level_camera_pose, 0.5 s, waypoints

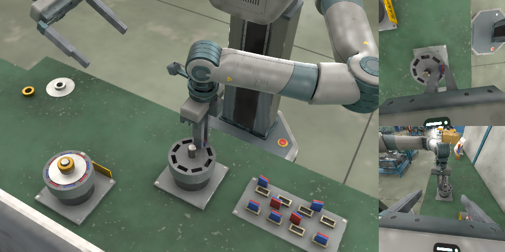R -202 617 794, 74 51 -43, -53 5 -84, 128. L 31 824 671, 0 100 0, 50 0 87, 17. Camera 936, 0 75 66, 100 0 0
R449654449574551457447505416128 L508706418500600500550500587017

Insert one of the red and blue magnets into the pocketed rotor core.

R450654448574551456447505416128 L508703418500600500549501587015
